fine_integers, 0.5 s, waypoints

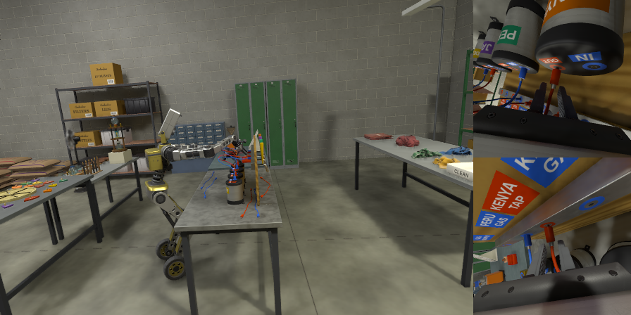R 683 -251 1030, 68 18 -71, -40 -71 -57, 23. L 632 -169 954, 27 -82 -50, 95 31 0, 23. Base. Camera -413 -2367 1500, 42 88 -21, 89 -44 -7
68332,-25141,103010,-24145,8591,-8686,2307,63167,-16879,95353,12855,17716,-7386,2305,0,0,0

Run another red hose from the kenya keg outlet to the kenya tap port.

68061,-24946,102924,-24181,8518,-8540,2307,63218,-16898,95722,12814,17695,-7410,2305,10,-5,0
